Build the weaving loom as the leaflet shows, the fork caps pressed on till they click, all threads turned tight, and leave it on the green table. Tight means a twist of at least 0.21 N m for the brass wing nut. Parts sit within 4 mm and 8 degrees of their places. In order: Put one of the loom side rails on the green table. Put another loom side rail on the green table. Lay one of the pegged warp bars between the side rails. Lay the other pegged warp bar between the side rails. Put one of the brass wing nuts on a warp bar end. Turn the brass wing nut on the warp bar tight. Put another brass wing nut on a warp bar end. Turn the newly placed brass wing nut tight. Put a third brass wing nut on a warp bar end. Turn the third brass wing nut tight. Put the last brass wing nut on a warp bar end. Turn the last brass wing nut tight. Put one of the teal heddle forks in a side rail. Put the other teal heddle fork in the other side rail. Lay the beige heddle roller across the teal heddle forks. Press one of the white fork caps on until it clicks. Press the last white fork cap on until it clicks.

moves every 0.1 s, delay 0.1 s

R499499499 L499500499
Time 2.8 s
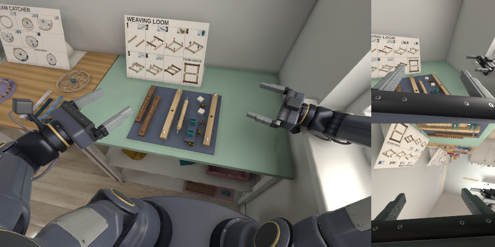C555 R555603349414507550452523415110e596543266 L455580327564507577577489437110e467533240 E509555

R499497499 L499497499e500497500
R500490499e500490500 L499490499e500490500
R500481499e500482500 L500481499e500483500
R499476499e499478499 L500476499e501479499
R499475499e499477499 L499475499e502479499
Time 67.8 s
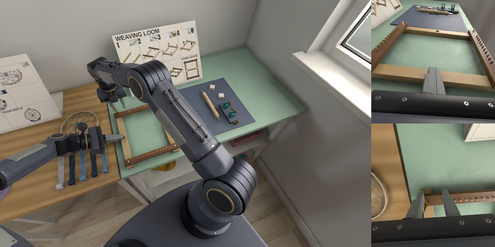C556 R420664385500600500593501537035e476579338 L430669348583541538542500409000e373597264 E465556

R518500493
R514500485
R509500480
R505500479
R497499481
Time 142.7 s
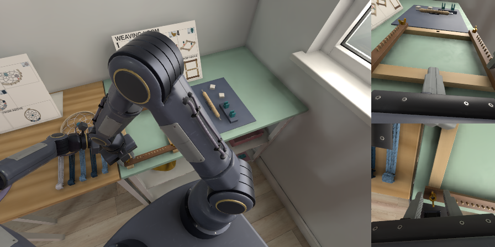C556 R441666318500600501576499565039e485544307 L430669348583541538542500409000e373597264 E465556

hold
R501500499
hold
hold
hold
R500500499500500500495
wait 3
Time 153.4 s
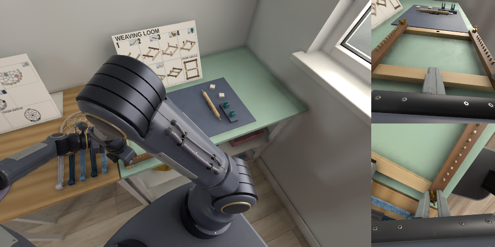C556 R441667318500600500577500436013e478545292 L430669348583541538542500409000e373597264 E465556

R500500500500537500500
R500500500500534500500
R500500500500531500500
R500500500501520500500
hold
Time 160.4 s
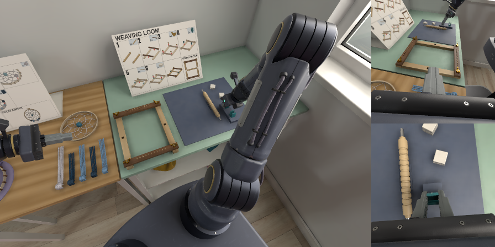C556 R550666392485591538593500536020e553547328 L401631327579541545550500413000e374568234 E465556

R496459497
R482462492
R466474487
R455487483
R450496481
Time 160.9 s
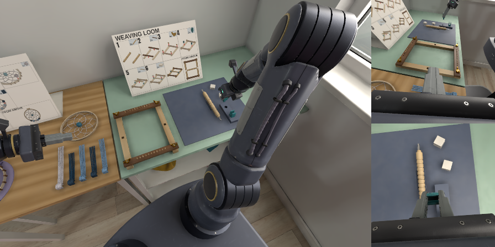C556 R542649389485591538593500536020e547537315 L401631327579541545550500413000e374568235 E465556

R449500481
R448499481500499500500
R448499481
R448499480
R449499481500500501500e461495493
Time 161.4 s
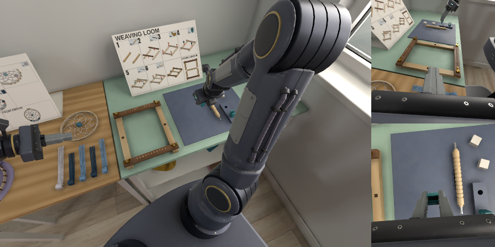C556 R512649379485591538593499537020e534533309 L401631327579541545550500413000e374568235 E465556

R447499480e456496491
R447499480e457498488
R449499480
R449499481
R450500481
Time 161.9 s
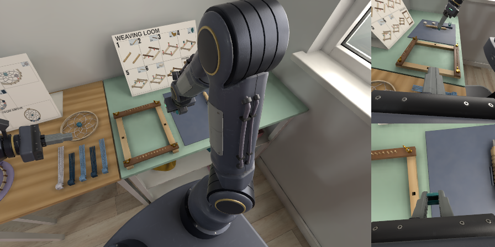C556 R487649369485591538593500536020e515532304 L401631327579541545550500413000e374569235 E465556

R449500481
R449499481
R449499480
R451499481500499500500
R449500481
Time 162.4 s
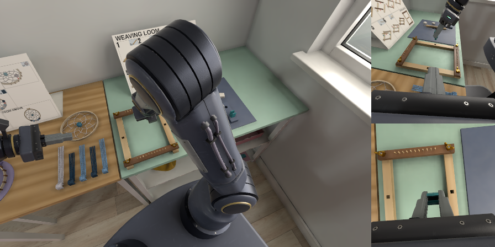C556 R460649359485591538593500536020e495536293 L401631327579541545550500413000e375569235 E465556

R450501481500499501500
R452505482
R458511484
R470522489
R484529493
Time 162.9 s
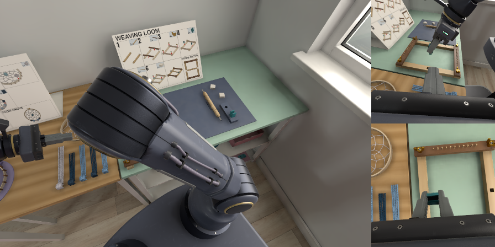C556 R434651350485591538593500537019e479544283 L401631327579541545550500413000e375568235 E465556

R495526498
R500518500
R501510500
hold
hold
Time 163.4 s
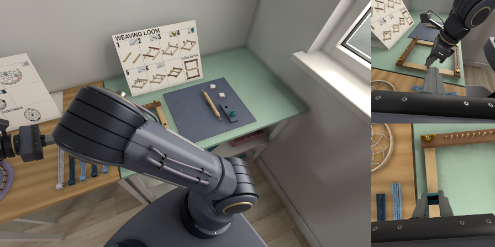C556 R429663348484591538593500538019e471551285 L401631327579541545550500413000e375568235 E465556

hold
hold
R502499500
R502498500
R502498500
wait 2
R501500500
R501502500
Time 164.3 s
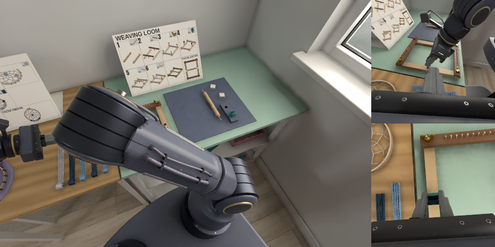C556 R429663348484591538593500538019e471551285 L401631327579541545550500413000e375568235 E465556

R500504500
R499505500
R500505500
R501505499
R501505499
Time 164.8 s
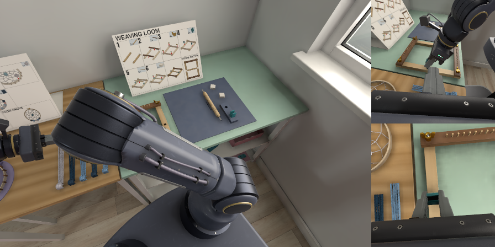C556 R429665349484591538593500537019e469552285 L401631327579541545550500413000e375568235 E465556

R502506499
R501506500
R501505500
R501505500
R502504500500500500514
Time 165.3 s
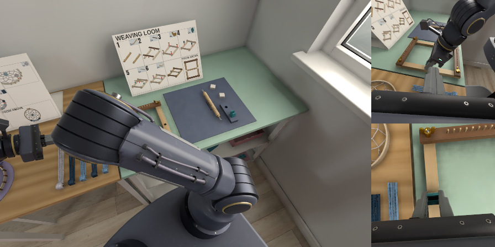C556 R429668348484591538593500538019e468554286 L401631327579541545550500413000e375568235 E465556

hold
hold
hold
hold
hold
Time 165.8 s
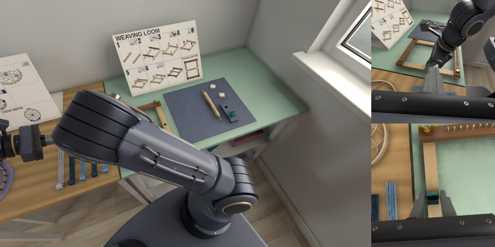C556 R429669348485591538593500537034e467555286 L401631327579541545550500413000e375569235 E465556

hold
hold
R501492500
R501483500
R502468500
R506458501
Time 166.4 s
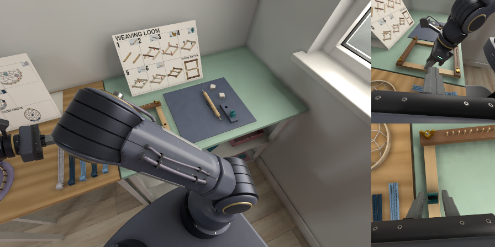C556 R429665348485591538593500538033e469553286 L401631327579541545550500413000e375568235 E465556

R522462503
R539475507
R551489509
R553497510
R555500510499500500500
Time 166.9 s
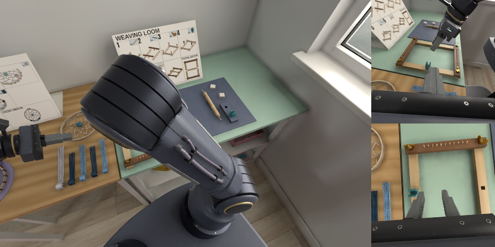C556 R446651351484591538593500538033e484540286 L401631327579541545550500413000e375568235 E465556

R555500510
R556500510
R555500509500501499500
R555500509
R554500510
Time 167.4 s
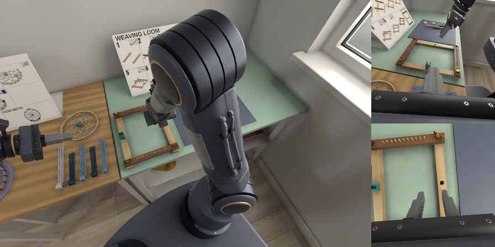C556 R475651357485592537593501537033e503533295 L401631327579541545550500413000e374569235 E465556

R556501510
R556500510
R554500509
R555500510499501499500
R555500510
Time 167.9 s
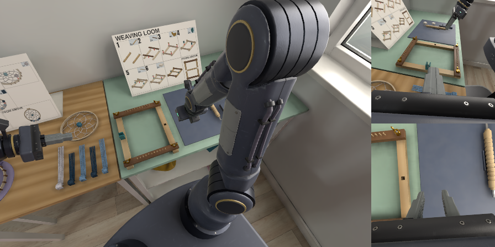C556 R507651363485592536593501537033e532531303 L401631327579541545550500413000e374569235 E465556

R554500510
R554500509
R553500509
R553501510
R555501510
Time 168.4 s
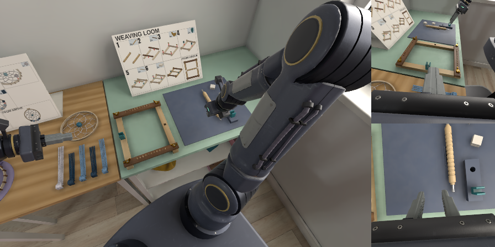C556 R532651368485592536593501537033e547533302 L401631327579541545550500413000e374569235 E465556

R553501509499500499500
R549501508e498504514
R537500506e497503513
R524500503
R513500501
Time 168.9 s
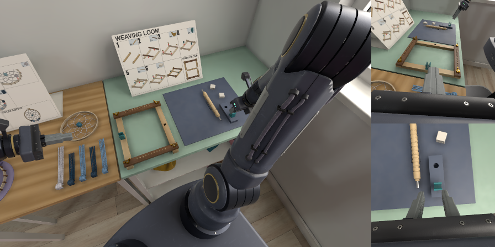C556 R556652372486592535593501536033e549535307 L401631327579541545550500413000e374569235 E465556

hold
hold
hold
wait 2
R500500498
hold
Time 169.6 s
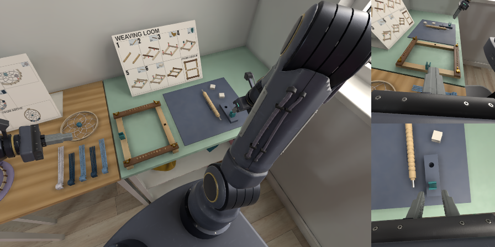C556 R558652372486592535593500536033e549535308 L401631327579541545550500413000e374569235 E465556

hold
hold
R499504501
R498510503
R498517506
R498522508
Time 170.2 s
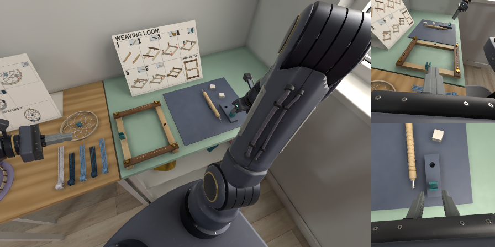C556 R557654373486592535593500537033e548536311 L401631327579541545550500413000e374569235 E465556

R497524508
R497522507
R497517506
R498512504
R499506502
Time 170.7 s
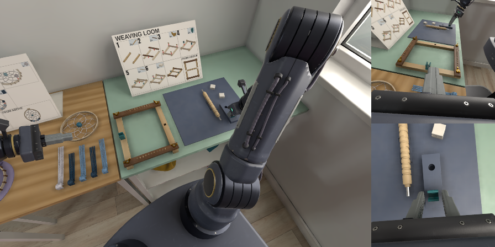C556 R555667378486593535593500536033e550543324 L401631327579541545550500413000e374569234 E465556

R500502500
hold
R500499499500501500467
R500499499
hold
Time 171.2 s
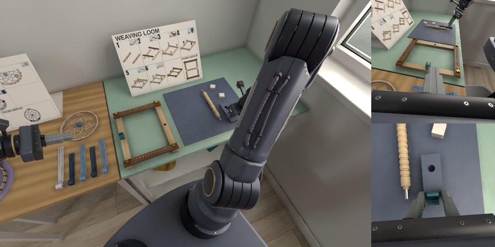C556 R555668378486592535593500536033e550544325 L401631327579541545550500413000e374569235 E465556

hold
hold
hold
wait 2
R501492499
R501483499
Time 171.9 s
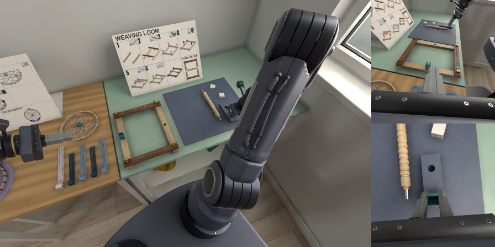C556 R555667378486593535593500536020e550544324 L401631327579541545550500413000e374569235 E465556

R499468500
R495458499500499500500
R481463496
R465475493
R453487492
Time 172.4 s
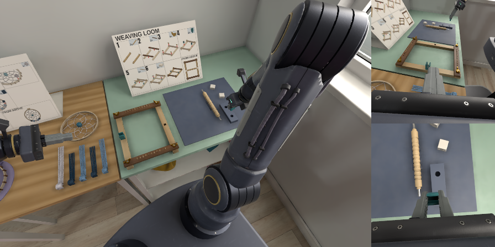C556 R550651377486592535593500536020e546536311 L401631327579541545550500413000e374569235 E465556

R447495491
R445499491
R446499491500499501500
R445499491e471496500
R447498491
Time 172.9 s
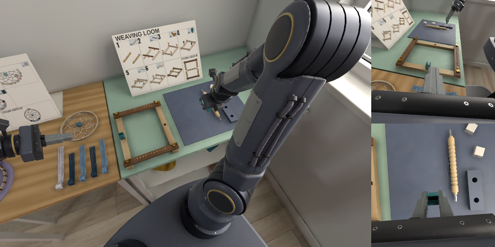C556 R522649373486592535593500537020e541533305 L401631327579541545550500413000e374569235 E465556

R445498490
R446499491
R446499491
R446500491500499501500
R450505491
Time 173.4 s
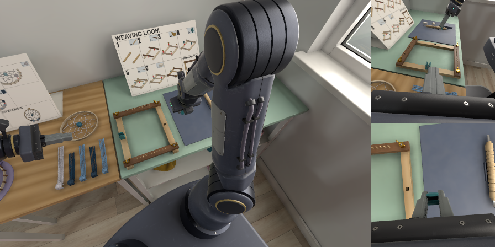C556 R492648368486592535593500537020e519531304 L401631327579541545550500413000e374568235 E465556

R457512493
R470522495500499500500
R484529497
R494527498
R500518499
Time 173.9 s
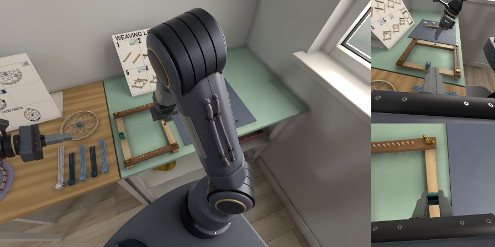C556 R475660366486593535592500538020e499538308 L401631327579541545550500413000e375568234 E465556

R501509499
hold
hold
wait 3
R502500500
hold
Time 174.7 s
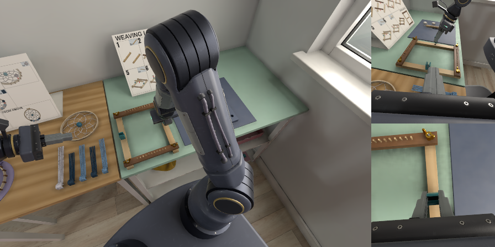C556 R475663366485592535592500538020e498539311 L401631327579541545550500413000e375568235 E465556

R502499500
R501499500
hold
hold
R500502500
R500504501
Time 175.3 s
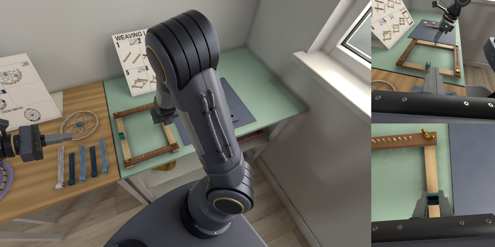C556 R475663366485592535592500538020e498540311 L401631327579541545550500413000e375568235 E465556

R499505501
R499505500500500501500
R500505500
R501505500
R501505499
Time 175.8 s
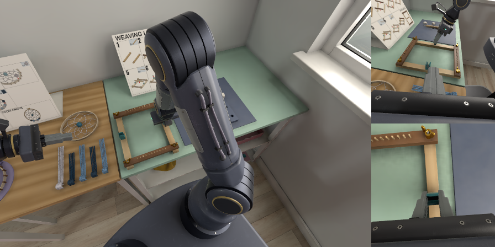C556 R475666366485592535592501538020e498541314 L401631327579541545550500413000e375568234 E465556

R501505499
R501505499
R501505500
R501504500500500500514
hold
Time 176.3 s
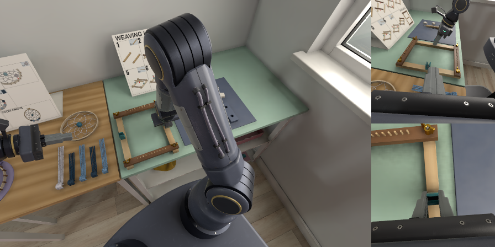C556 R475669366485592535592501538020e497543317 L401631327579541545550500413000e375568235 E465556

hold
hold
hold
hold
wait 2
R501494499
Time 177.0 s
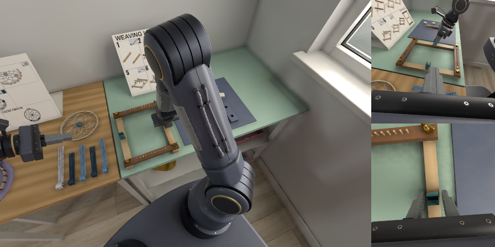C556 R475669366485592535592501538034e496543317 L401631327579541545550500413000e375568234 E465556

R501485500
R501472500
R504462500
R517465503
R532475507500501500500
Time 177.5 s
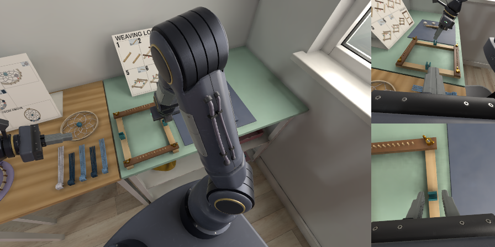C556 R476656367485592535592501538034e501537308 L401631327579541545550500413000e375568235 E465556

R543489509
R549499510
R550503511
R550503511501501500500
R551504511
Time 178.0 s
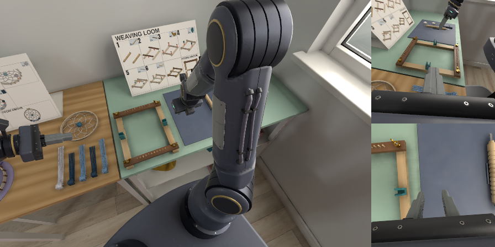C556 R502653373485592536593501537034e525533311 L401631327579541545550500413000e374568235 E465556

R551504510
R551504511501501499500
R551503511
R547503510
R545503509500501500500
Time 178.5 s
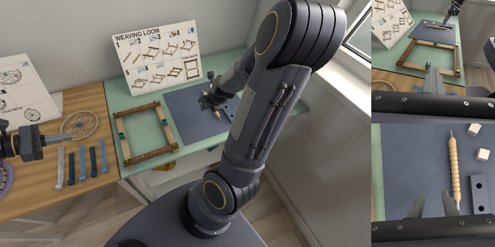C556 R526655378486592537593500537034e540535314 L401631327579541545550500413000e374568235 E465556

R533503506
R521502503
R509501501
R503500500
hold
